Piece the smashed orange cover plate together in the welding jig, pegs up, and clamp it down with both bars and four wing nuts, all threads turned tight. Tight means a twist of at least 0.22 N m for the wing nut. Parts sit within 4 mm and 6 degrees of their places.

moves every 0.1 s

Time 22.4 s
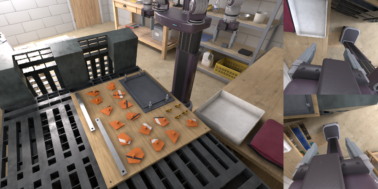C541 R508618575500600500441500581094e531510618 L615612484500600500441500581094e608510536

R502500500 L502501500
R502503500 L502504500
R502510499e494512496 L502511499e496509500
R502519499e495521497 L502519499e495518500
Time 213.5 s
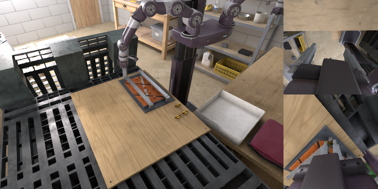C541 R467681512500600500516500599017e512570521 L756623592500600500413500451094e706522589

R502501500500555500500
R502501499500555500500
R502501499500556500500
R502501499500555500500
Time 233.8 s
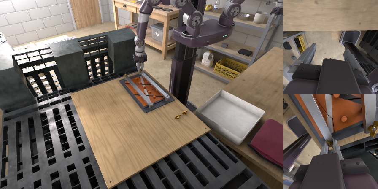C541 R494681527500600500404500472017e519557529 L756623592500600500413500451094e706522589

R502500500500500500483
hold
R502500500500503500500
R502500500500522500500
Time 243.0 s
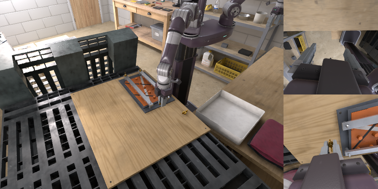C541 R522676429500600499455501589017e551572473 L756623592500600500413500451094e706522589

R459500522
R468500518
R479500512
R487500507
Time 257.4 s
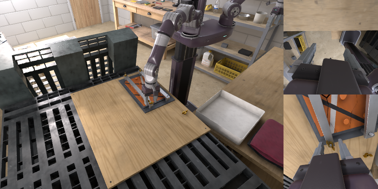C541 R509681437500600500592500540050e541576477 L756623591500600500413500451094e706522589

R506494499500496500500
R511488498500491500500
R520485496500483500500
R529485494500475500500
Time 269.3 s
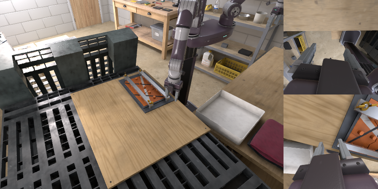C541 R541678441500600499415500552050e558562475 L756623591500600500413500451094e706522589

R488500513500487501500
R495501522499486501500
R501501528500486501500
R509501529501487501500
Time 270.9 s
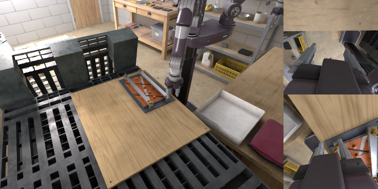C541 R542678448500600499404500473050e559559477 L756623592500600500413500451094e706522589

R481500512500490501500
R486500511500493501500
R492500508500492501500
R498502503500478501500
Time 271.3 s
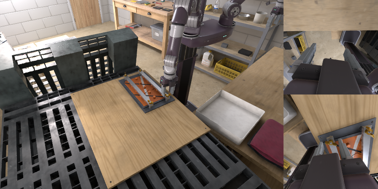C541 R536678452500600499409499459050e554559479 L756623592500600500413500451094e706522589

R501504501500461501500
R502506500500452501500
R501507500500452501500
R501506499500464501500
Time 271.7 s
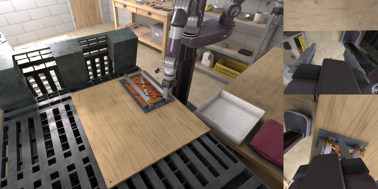C541 R536680452500600499453499412050e554560479 L756623591500600500413500451094e706522589

R501504500500477500500
R502502500500489500500
hold
hold
hold
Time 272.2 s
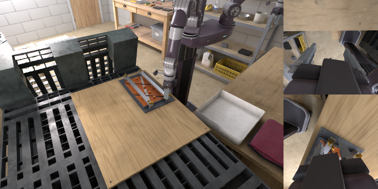C541 R536681452500600499466499406050e553561479 L756623592500600500413500451094e706522589

hold
R502500499501500501482
R502501499501500501460
R502501499500499500463
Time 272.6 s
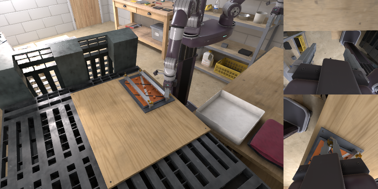C541 R536681452499600499466499406017e554561478 L756623592500600500413500451094e706522589

hold
R502501499500500500500
R502501499500504500500
R502501499500522500500
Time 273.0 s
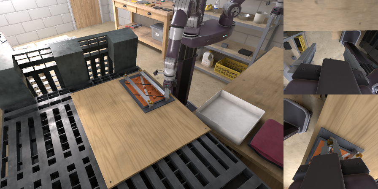C541 R536681452500600499461499408017e554561478 L756623592500600500413500451094e706522589

R502501499500543500500
R502501499500553500500
R502501499500555500500
R502501499500555500500
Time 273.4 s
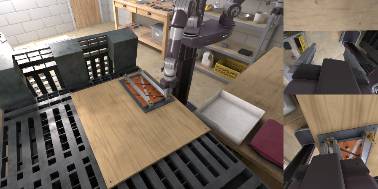C541 R536681452499600499413499451017e554561478 L756623592500600500413500451094e706522589

R502501499500555500500
R502501499500555499500
R502501499500555499500
R502501499499554500500
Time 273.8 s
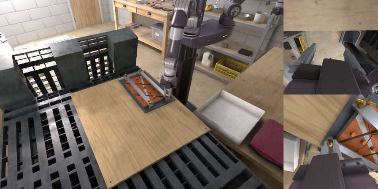C541 R536681452500600500407500538017e554561478 L756623592500600500413500451094e706522589

R502501499499554500500
R502501499500555500500
R502501499500555499500
R502501499500555499500
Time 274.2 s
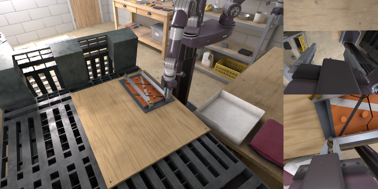C541 R536681452499600500454500589017e554562478 L756623592500600500413500451094e706522589

R502501499499555500500
R502501499499555500500e493501499 Le491495499
R502501499500555500500
R502501499500555500500
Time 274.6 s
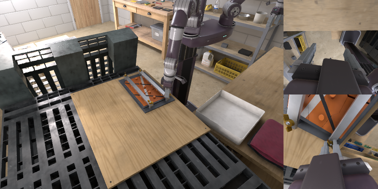C541 R536681452499600500541500591017e554561478 L756623592500600500413500451094e706522589

R502501499499553500500
R502501499499544500500
R502501499500533500500
R502501499500519500500
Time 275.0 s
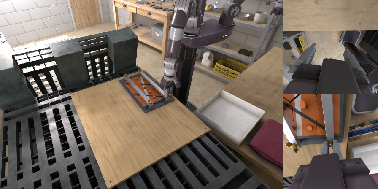C541 R536681452499600500583501556018e554561478 L756623592500600500413500451094e706522589

hold
hold
R502501499500503500532
hold
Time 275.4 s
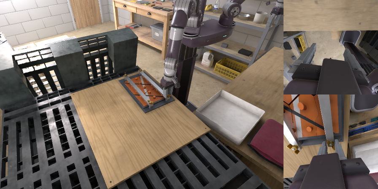C541 R536681452499600500584501554043e554561478 L756623592500600500413500451094e706522589

R502501500
hold
hold
hold
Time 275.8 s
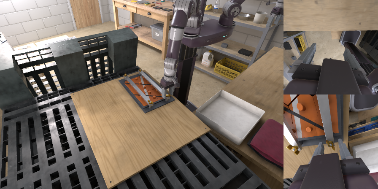C541 R536681452499600499585501553050e554561478 L756623592500600500413500451094e706522589

R503491502
R505480505
R508466511
R510456516
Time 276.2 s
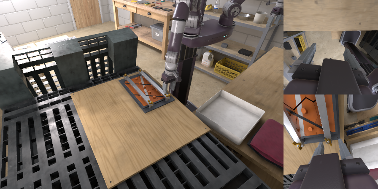C541 R538671455499600499585501552050e556554481 L756623591500600500413500451094e706522589

R511453519
R511457519
R509469514
R506482508
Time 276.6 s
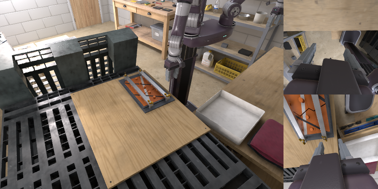C541 R541655462499600498585502552050e561538492 L756623592500600500413500451094e706522589

R504493503
hold
hold
hold
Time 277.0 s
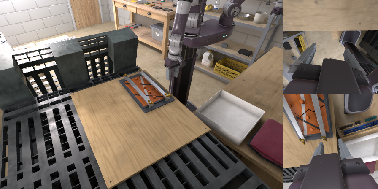C541 R542654463499600499585501553050e562537493 L756623591500600500413500451094e706522589

hold
hold
hold
hold
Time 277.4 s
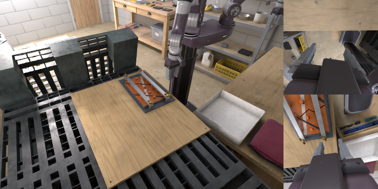C541 R542654463499600499585501553050e562537493 L756623592500600500413500451094e706522589

hold
hold
hold
hold
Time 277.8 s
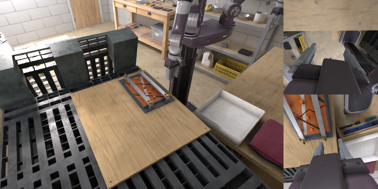C541 R542654463499600499585501553050e562537493 L756623592500600500413500451094e706522589

done
